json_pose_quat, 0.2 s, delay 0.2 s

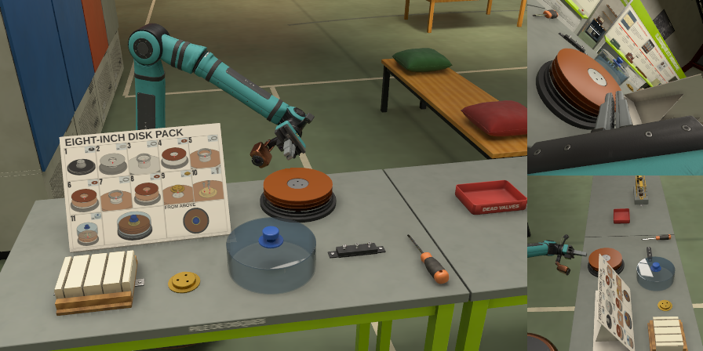R 300 565 100, 99 8 -7, 10 -53 84, 4. Base. Camera 1765 792 814, -86 -18 -47, -19 98 -3
{"arm": {"position": [0.300, 0.565, 0.100], "rotation": [0.303, 0.626, 0.377, 0.612], "gripper": 0.004}, "base": [0.000, 0.000, 0.000]}

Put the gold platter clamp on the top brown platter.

{"arm": {"position": [0.311, 0.564, 0.116], "rotation": [0.199, 0.749, 0.160, 0.612], "gripper": 0.007}}
